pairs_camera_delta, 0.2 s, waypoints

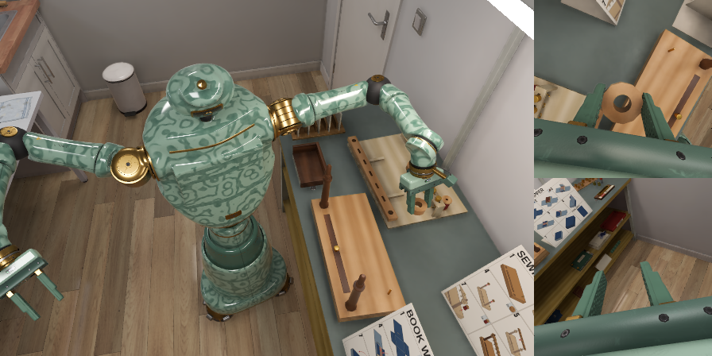R -496 286 797, 66 75 5, -66 61 -44, 46. L 450 83 1048, 17 82 54, -93 32 -20, 47. Base. Camera 1173, -4 -62 -79

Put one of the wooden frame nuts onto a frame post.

R: position x=+0 y=+0 z=+0 | L: position x=-35 y=+23 z=-34 rotation rx=-0.1 ry=+5.2 rz=+6.9 grip=-9 | base forward=+0 left=+0 turn_left=+0.0
